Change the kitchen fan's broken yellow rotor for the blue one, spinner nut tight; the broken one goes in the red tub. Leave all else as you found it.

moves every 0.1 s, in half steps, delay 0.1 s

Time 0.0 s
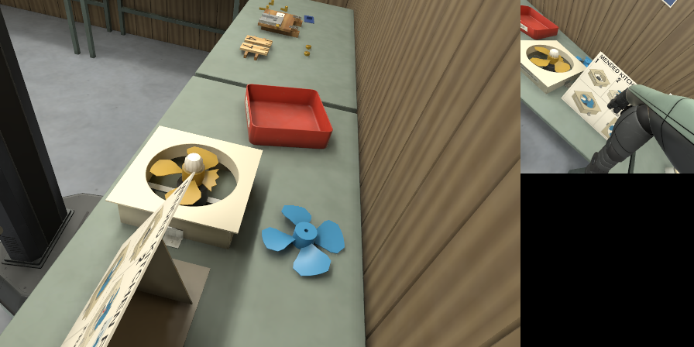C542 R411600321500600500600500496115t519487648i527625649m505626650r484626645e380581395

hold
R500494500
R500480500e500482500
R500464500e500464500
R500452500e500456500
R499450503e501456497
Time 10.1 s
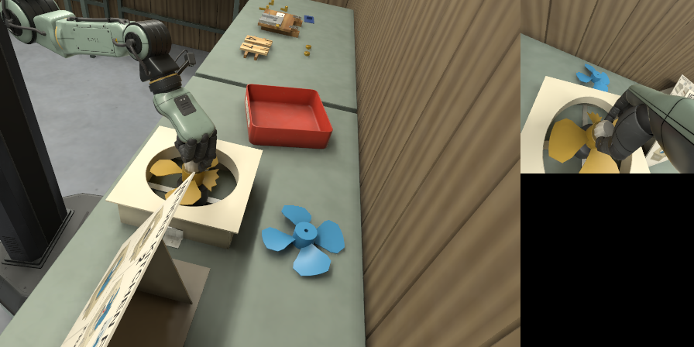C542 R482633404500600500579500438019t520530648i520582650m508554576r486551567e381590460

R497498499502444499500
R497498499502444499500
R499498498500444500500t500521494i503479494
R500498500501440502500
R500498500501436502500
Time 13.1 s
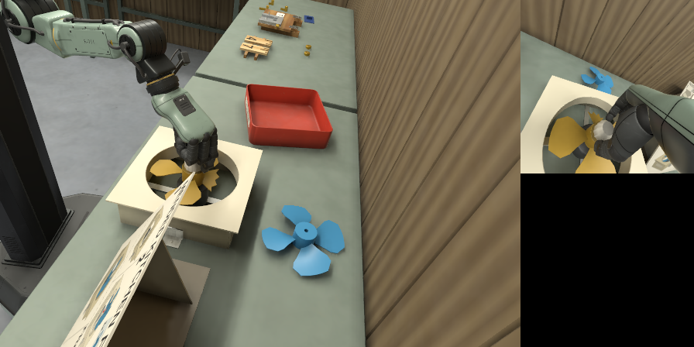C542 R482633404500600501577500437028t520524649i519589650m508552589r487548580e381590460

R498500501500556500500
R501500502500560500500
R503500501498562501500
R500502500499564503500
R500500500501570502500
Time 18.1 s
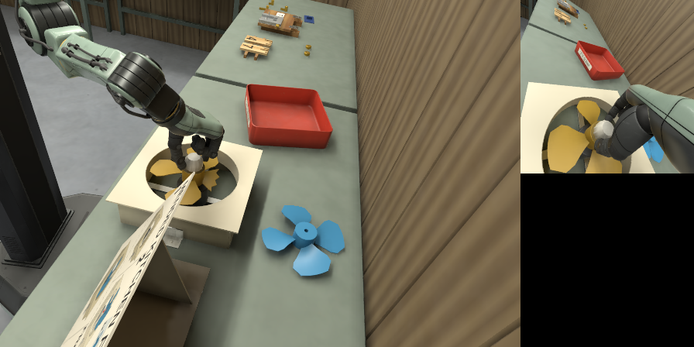C542 R482633404499600500584501555025t520526649i520586650m508554576r487552567e400586441

R500500500499578498500m500500507r500499506
R500502500499572498500t499500500m500500507r500499507
R500502500499566498500m499499506r500499506
R498500501499562498500m499500503r500499505
R498500501497560499500m500500502
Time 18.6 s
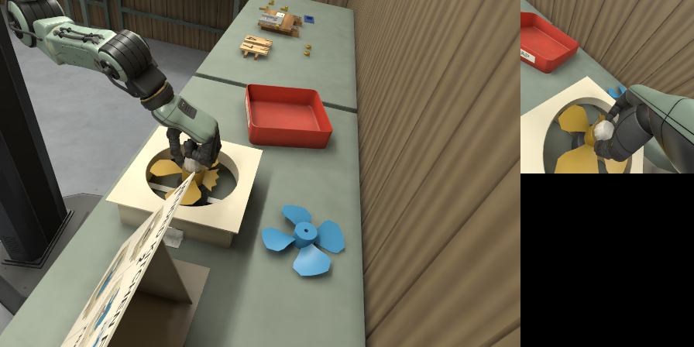C542 R482633404500600501599500488028t519523649i519589650m508552587r487549578e386589455

R500500500498558501500m500500502
R500500500498556501500
R500500500497556499500
R500500500497556499500
R500500500500556500500
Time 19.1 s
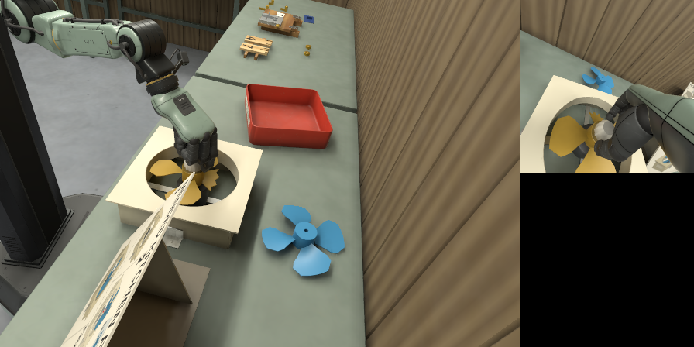C542 R482633404500600500578500438028t519524649i519589650m508552589r487549579e381590460

R500500500500556500500
R501502502498558501500
R501502502499562503500
R502500499501564502500
R502500499500568500500
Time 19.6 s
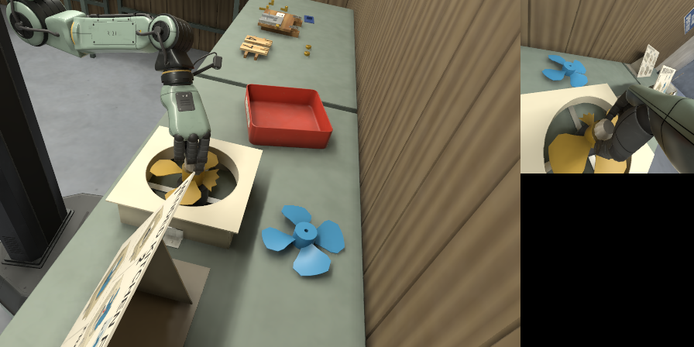C542 R482633404501600500532500405028t519524649i519589650m508552589r487549579e385590459

R500500500501576502500
R500500500501580502500
R503500501501584502500
R501500502502584503500t500502500i500498500
R500498500502552503500t500506500i500495500
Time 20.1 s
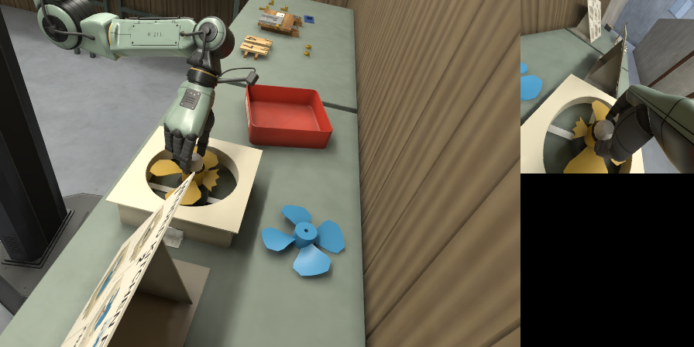C542 R482633404502600499458500409028t519524649i519589650m508552589r487549579e404587455

R500498500502512503500i500494500
R498500501501486502500t500506500i501494500
R498500501501474502500t500501500i500497500
R500500500501454502500t501510498i502489498m500500499r500500499
R500500500500430500500t501522494i503478494m500500496r500500496
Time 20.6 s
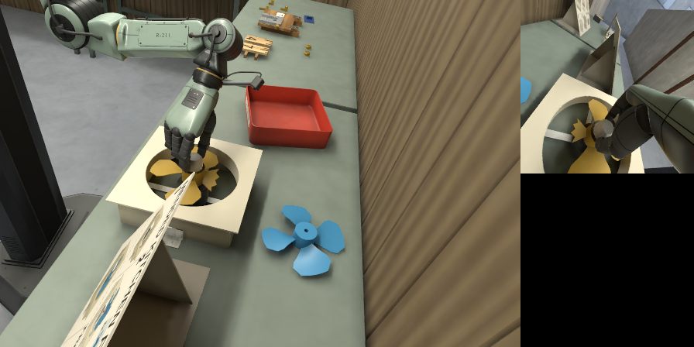C542 R482633404500600500459500409021t520529649i520585651m508552589r487549579e409586454

R500500500499418498500t502528491i504472491
R500500500499420498500t502525492i504474492m500500496r500500496
R500500500499424498500m500500496r500500497
R500498500501430497500t502524493i504475493m500500496r500500497
R500498500501436497500m500500496r500501497
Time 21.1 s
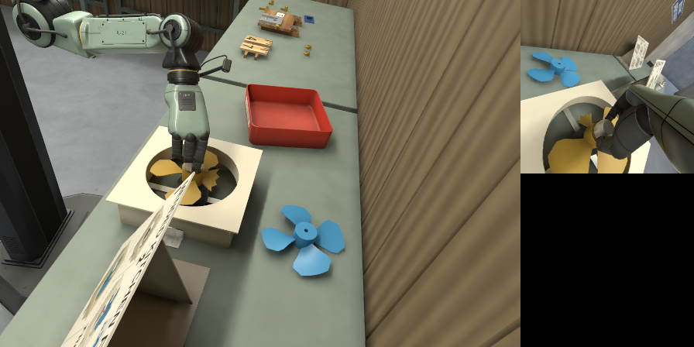C542 R482633404499600500530500405017t519531648i520583650m508552583r487549574e389589458

R501498502499440498500m500500496r500501497
R501498502499442498500t503523494i504476494m500500496r500501497
R500498500502444499500t503522494i503477494r500501497
R501500502502444499500t503521494i503478494m500501498r500501497
R501500502500444500500t503520495i503479494m500501498
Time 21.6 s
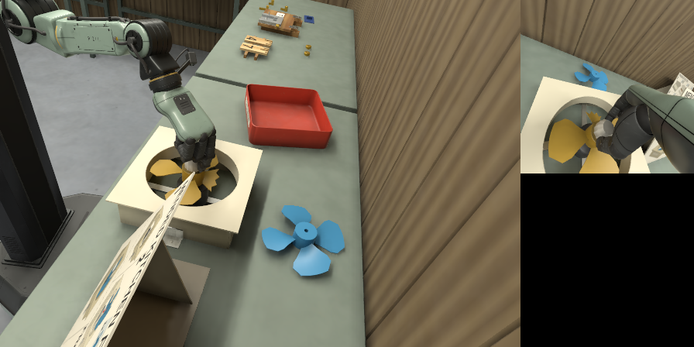C542 R482633404500600500577500436018t519531649i520583650m508552577r487550569e381590460

R501498502500444500500t503518495i503482495m500501498r500501499
R501500502502444499500t503517496m500501499
R501500502502442499500i503483496
R501498502500442500500t504519495i503482495
R501500502500438500500
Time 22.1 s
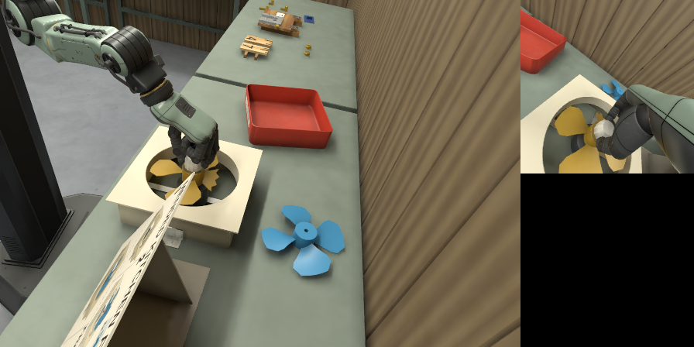C542 R482633404500600500599500486019t519530649i520583650m508554576r487552568e384590458

R501500502501432502500
R499500503501428502500t503521495i503481495
R499500503501422502500t503522494i503480494
R499500503501418502500t503523494i503479494
R499500503501414502500
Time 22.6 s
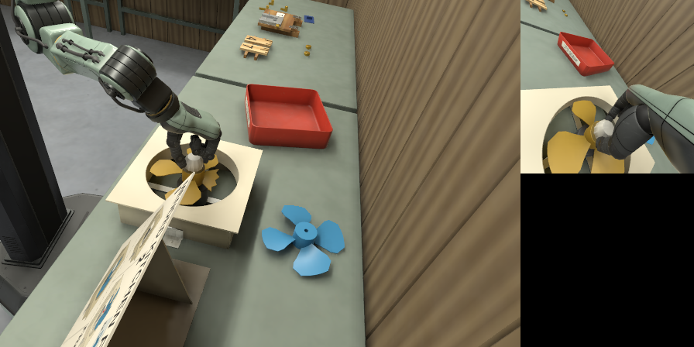C542 R482633404500600499585500552019t519530649i520582650m508554576r487552568e396588445

R499500503501408502500
R499498503501424502500t502514497i502487497
Rt500502500i500498500
R499500503501504502500t499500500i500501500
R499500503501522502500t499500500
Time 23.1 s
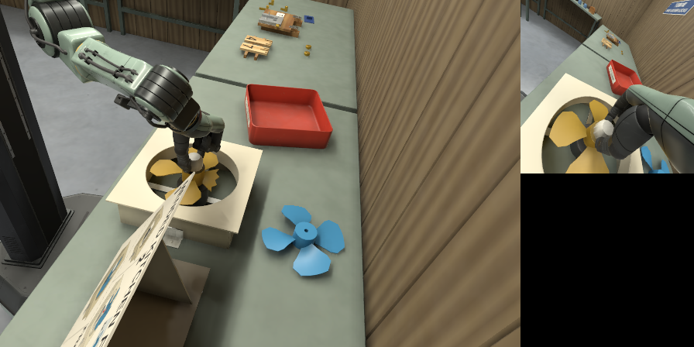C542 R482633404500600500543500590021t520528649i520583650m508554576r487552568e410581433

R498500501500536500500t500500499i500501500
R500500500500564500500i500501500
R500502500500586500500t501497500i499504500
R498500501499588498500t502495500i500505500m500499506r500498505
R498498501499584498500i500504500m500499507r500499506
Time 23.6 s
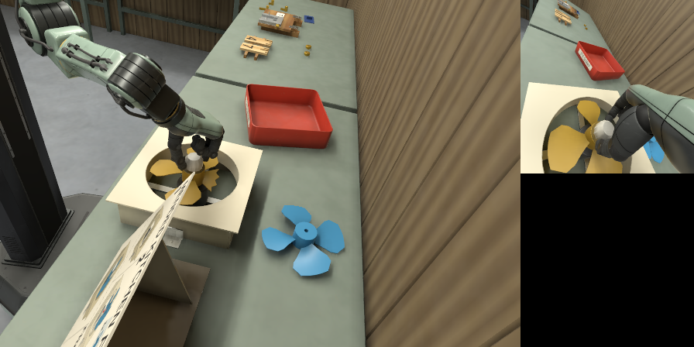C542 R482633404499600500584500555025t519526649i519586650m508554576r487551568e400586441

R501500502499578498500t500498500m500500507r500499506
R502500499499572498500m500500507r500499506
R501500497499568498500t500501500m500500506r500499506
R500500500497564499500t500501500m500500503r500499505
R498498501497560499500m500500502
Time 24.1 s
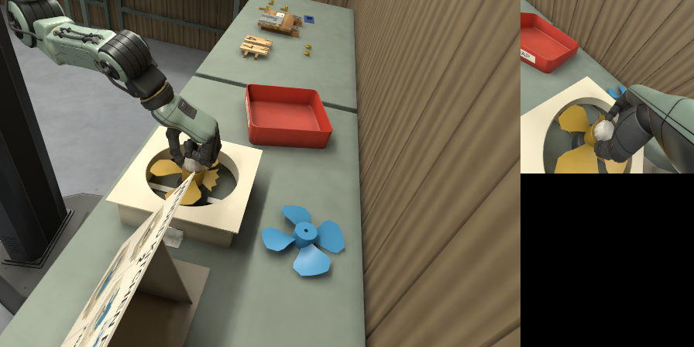C542 R482633404500600501599501489029t520523649i520589650m508553587r487549578e387589455

R500498500497558499500m500500502
R502498499497558499500
R500500500499556498500m500500501
R500500500499556498500
R500500500498556501500
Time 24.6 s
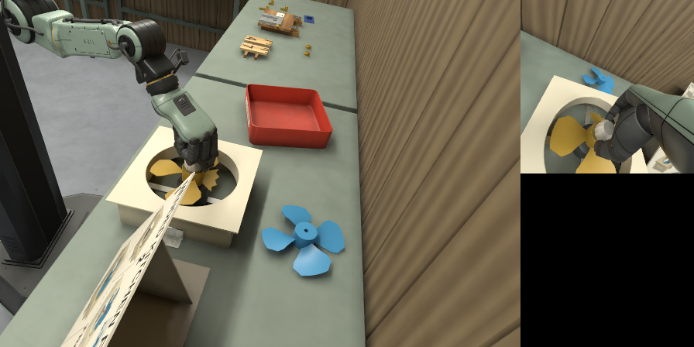C542 R482633404500600501578500438029t520523649i520589650m508553589r487549580e381590460

R500498500498556501500
R500500500498558501500
R502500499500562500500
R502500499500564500500
R502500499501570502500
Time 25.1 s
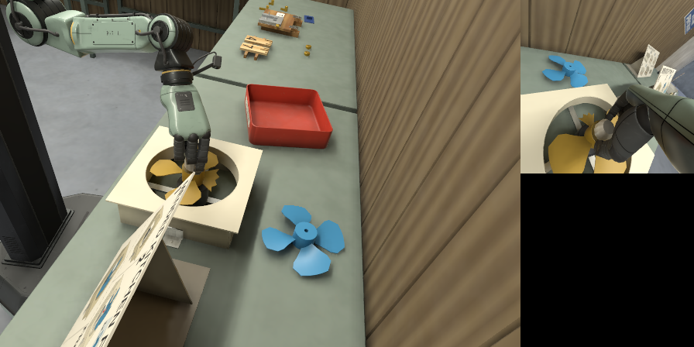C542 R482633404501600500532500405029t520523649i520589650m508553589r487549580e385590459

R500500500501576502500
R501500502499580503500
R503500501499584503500
R502498499501584502500t500501500i500499500
R500498500502552503500t500504500i500496500
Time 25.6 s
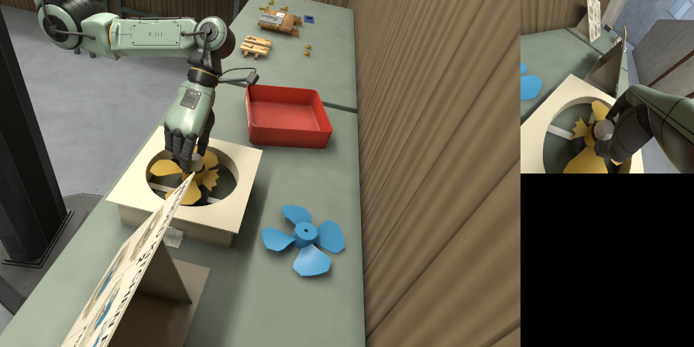C542 R482633404501600499458500409029t520523649i520589650m508553589r487549580e404587455

R500498500502510503500t500505500i500495500
R498500501501486502500i500495500
R498500501500476500500t499504500i500495500
R500500500502454499500t500504500i500499500
R500500500502428499500t499500500
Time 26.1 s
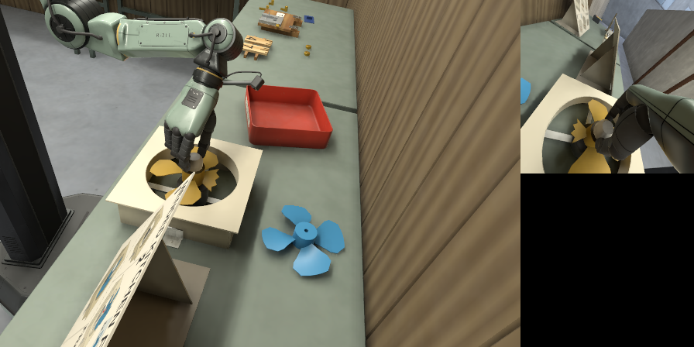C542 R482633404500600500458500409021t520529649i520585650m508553589r487549580e409586454

R500500500500418500500t501509498i502487497m500500499r500500499
R498500501500422500500t502521494i504475493m500500496r500500496
R498500501499424498500t503531490i506466489
R501498502499428498500i505468489m500500496r500500496
R501498502499436498500m500500496r500500497
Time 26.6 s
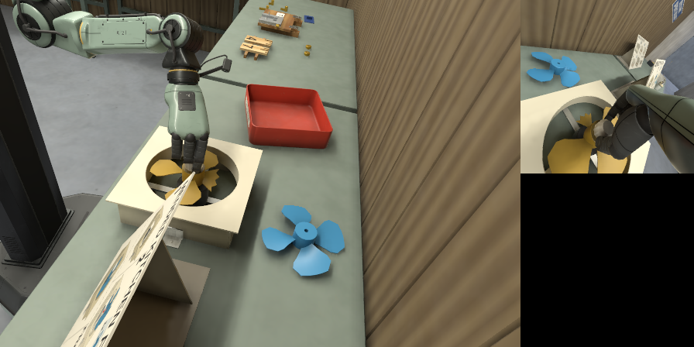C542 R481633404499600500530500405018t520531648i522583650m508553586r487549576e389589458

R501498502501440497500t502529491i503469490m500500496r500500497
R501498502501440497500t502527492i505471491m500500496r500500497
R501498502501442497500t502525492i505472491m500500496r500501497
R501498502501444497500t502523493i504475492r500501497
R501500502501444497500t502521494i504477493m500500497r500501497
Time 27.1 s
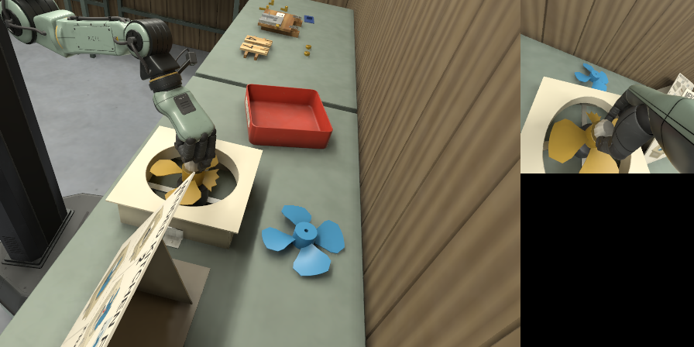C542 R482633404500600500577500436018t520531648i520582650m508553579r487549571e381590460

R501500502500444500500t502519495i503479494m500501497r500501497
R501498502500444500500
R501498502502444499500r500502498
R501500502502442499500
R501500502500438500500
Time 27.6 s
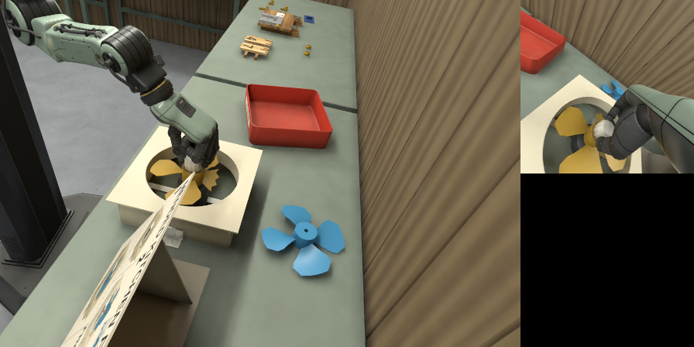C542 R482633404500600500599500485019t519531648i520582650m508554576r487551567e384590458

R501500502500432500500
R501500502501428502500
R501500502501422502500
R501500502501416502500
R499500503501412502500t501521494i503479494
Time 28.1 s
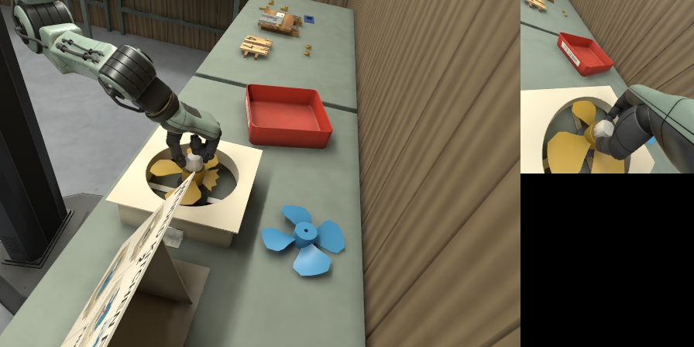C542 R482633404501600499585500552019t520530648i520582650m508554576r487552567e396588445

R499500503501408502500
R501500502501422502500
R501498502501458502500t502523494i504478494
R499498503
Rt501524493i504477493
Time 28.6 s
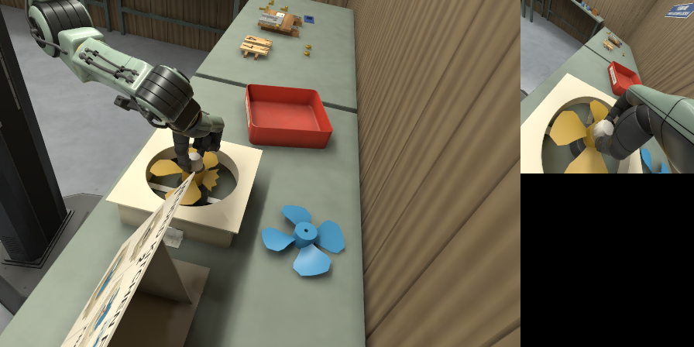C542 R482633404501600500539500592019t521530648i520581650m508554576r487552567e411581432

hold
R499500503501504502500t500514497i501486497
R499500503501510502500t500502500i500498500
R499500503499516503500t500499500i500501500
R499500503499522503500
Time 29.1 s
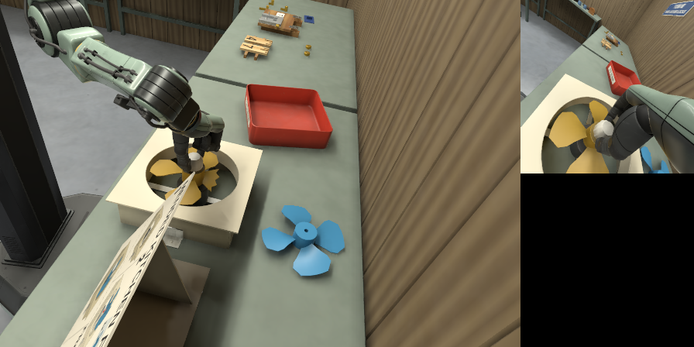C542 R482633404501600500543499590021t520528649i520582650m508554576r487552567e410581432

R498500501500536500500t501500500i500501500
R498500501500564500500t501500500i500501500
R498502501500584500500t502498500i500504500
R498500501500586500500t501496500i500506500m500499505r500498505
R498500501499584498500t500497500i500504500m500498509r500498506
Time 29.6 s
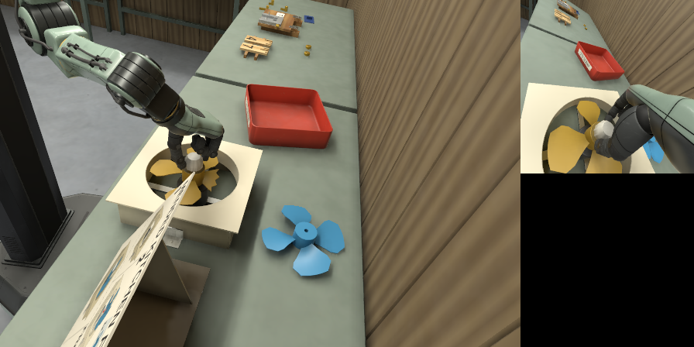C542 R482633404500600501584500555025t521525649i520585650m508554576r487552567e400586441

R500500500499578498500t499499500i499502500m500498509r500499506
R500500500497570499500m500500507r500499507
R500500500497566499500m500501505r500499506
R500502500499564498500r500498505
R500500500499562498500
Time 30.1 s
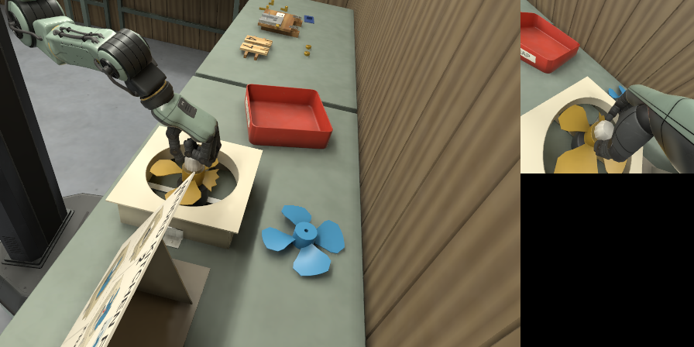C542 R482633404500600501599500489028t520524649i520589650m508553588r487549578e386589455

R500500500498558501500
R500500500498556501500
R500500500497556499500m499500501
R500500500497556499500
R500500500500556500500m500500501
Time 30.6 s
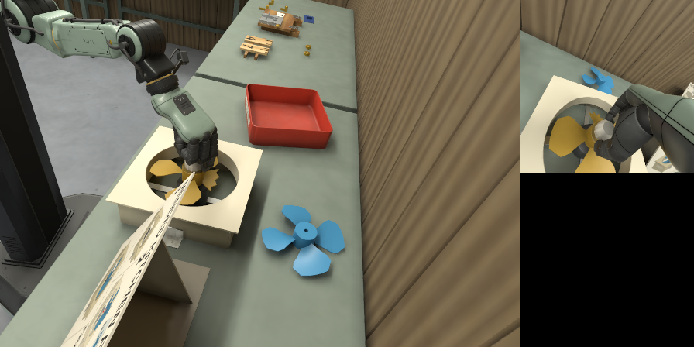C542 R482633404500600500578500438028t520524649i520589650m508553589r487548579e381590460

R500500500500556500500
R501500502498558501500
R501500502499562503500
R500500500501564502500
R502500499500570500500
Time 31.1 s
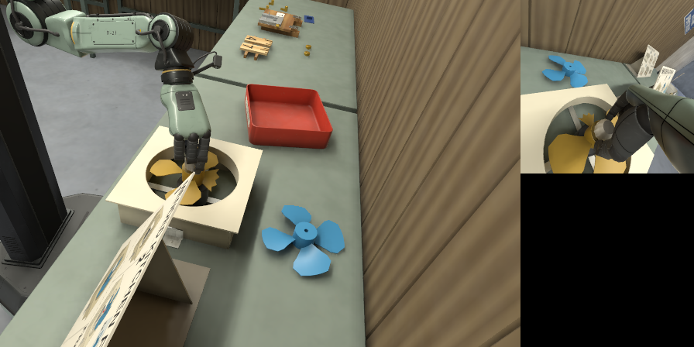C542 R482633404501600500532500405028t520524649i520589650m508553590r487548579e385590459

R502500499501576502500
R500500500501580502500
R500500500501584502500
R503500501502584503500t500501500i500498500
R503500501502554503500t499505500i500495500
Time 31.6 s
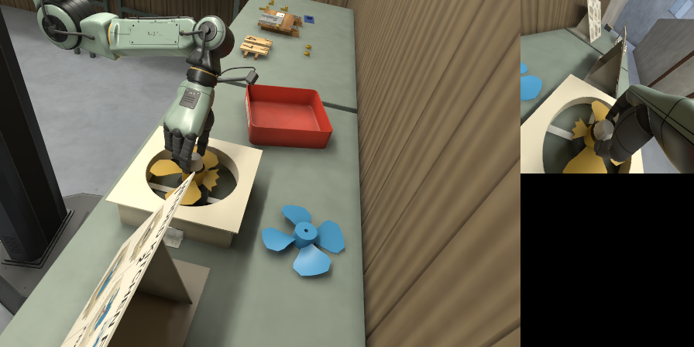C542 R482633404502600500458500409028t520524649i520589650m508553590r487548579e404587455

R500498500501510504500i500494500
R498500501501486502500t499505500i500494500
R498500501503476501500t500505500i500499500
R498500501501454502500t500501500i500497500
R501500502500428500500t501509498i502488497m500500498r500500499
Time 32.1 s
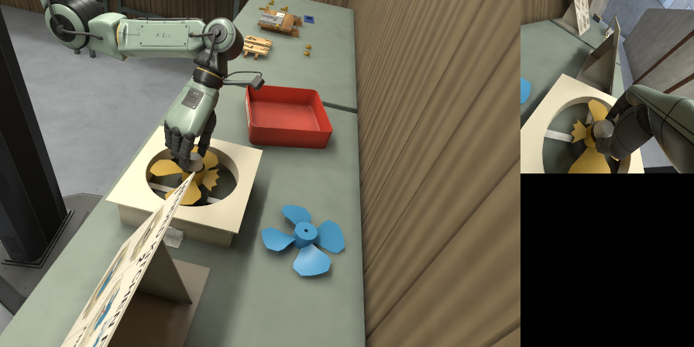C542 R482633404500600500458500409021t519529649i520585651m508553590r487548579e409585454

R500500500499418498500t502520494i504476493m500499496r500500497
R498498501499420498500t502526492i505470491r500500496
R498498501499424498500i504473492m500500496
R501498502501430497500i504472491m500500496r500500497
R501498502501436497500i504473492m500500496r500500497
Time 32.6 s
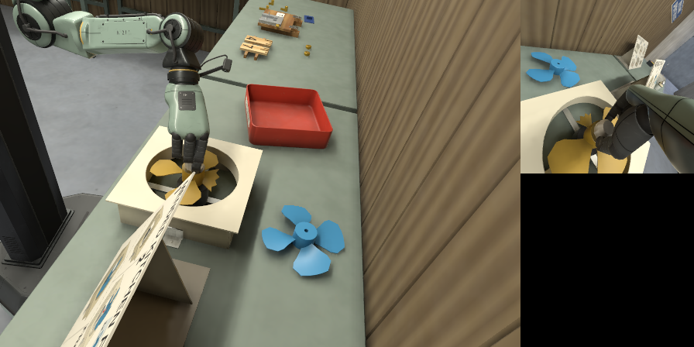C542 R482633404499600500530500405017t520531648i520583650m508552585r487548575e390589458

R501498502499438498500t502523493i504474492m500500496r500500497
R498498501499440498500t502522494i504475493m500500496r500501497
R500498500501442497500i504476493m500500496r500501497
R501498502502444499500t502520494m500500497r500501497
R501498502502444499500i503477494m500501497r500501497
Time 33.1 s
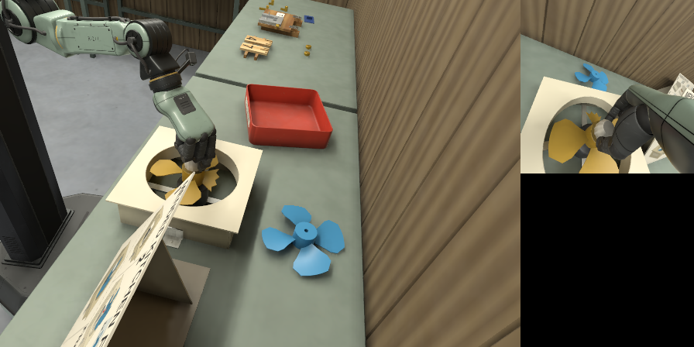C542 R482633404500600500577500437017t519531648i520583650m508552578r487549571e381590460

R501498502501444497500t502519495i503478494
R501498502499444498500t503519495m500502499r500502499
R499498503500444500500i503480494r500502499
R501498502501442502500t503518496i503480495
R501498502501438502500
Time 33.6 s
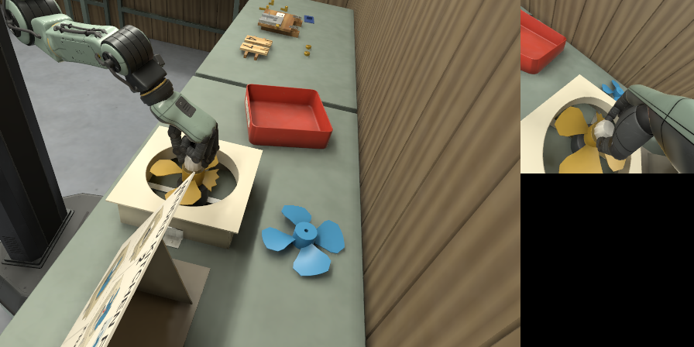C542 R482633404500600500599500485019t518531648i520582650m508554576r487552568e384590458

R499498503502432499500
R498498501502428499500i503482495
R501500502501422502500t503517496i502483496
R501500502501418502500t503516496i502484496
R499498503501414502500i502485496
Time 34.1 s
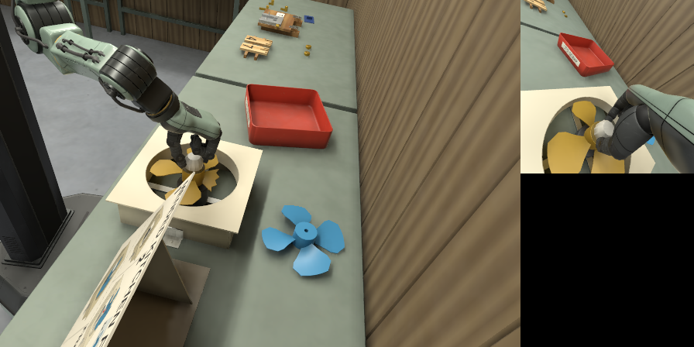C542 R482633404500600500585500552020t519529649i520581650m508554576r487552567e396587445

R499500503501408502500t502516496
R501498502501424502500t501509498i501491498
Rt500502500i500499500
R498498501500504500500t499500500i500501500
R498498501500522500500t499500500i500501500
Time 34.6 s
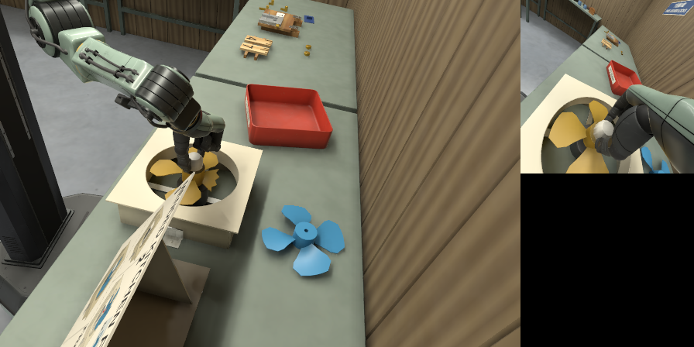C542 R482632404500600500543500590022t520528649i520582650m508554576r487552567e411581432

R498500501500536500500i500501500
R500502500500564500500t501500500i500501500
R500502500500584500500t501497500i500505500
R498500501500588500500t501495500i499507500m500499505r500498505
R498500501499584498500m500500507r500497508
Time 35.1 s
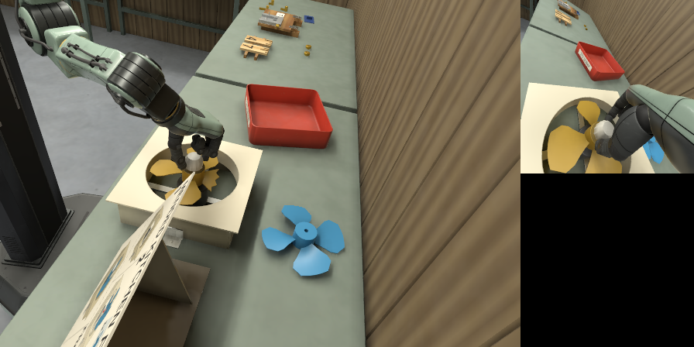C542 R482633404500600501584500555026t519525649i520586650m508554576r487552568e400586441

R501500502499578498500t500499500i500502500m500500507r500497508
R500500500497572499500i500499500m499500507r500499506
R500500500497566499500m499499506r500500504
R500500500499564498500m500499505r500500503
R500500500499560498500m500500502
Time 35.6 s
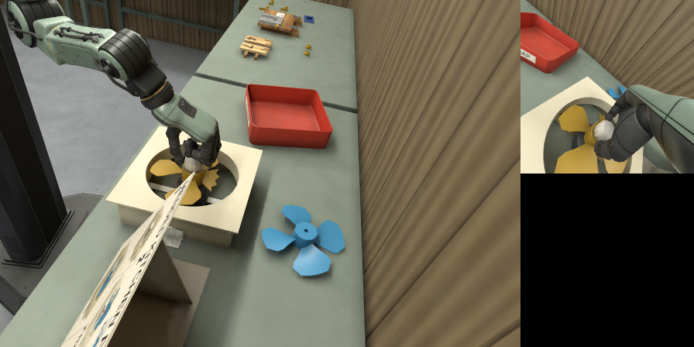C542 R482633404500600501599500489029t519523649i519589650m508553587r487549578e386589455

R500500500497558499500m500500502r500500501
R500498500497556499500m500500501
R500498500497556499500
R500500500498556501500
R500500500500556500500
